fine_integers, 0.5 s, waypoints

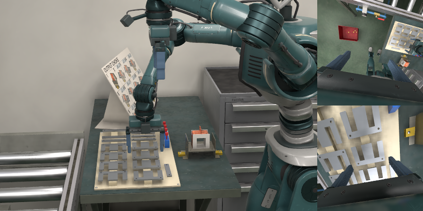R 458 -154 53, 0 -7 -100, -100 -1 0, 104. L 430 234 442, 0 0 -100, 0 -100 0, 110. Base. Camera 515 1585 788, -6 -95 -31, -100 6 -1
45779,-15362,5263,21980,-21731,689,10400,43037,23444,44219,31407,19,-1,11000,0,0,0

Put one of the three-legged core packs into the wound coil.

45736,-15268,2611,21887,-21823,689,10400,43064,23432,44191,31409,21,-6,11000,-22,-10,0
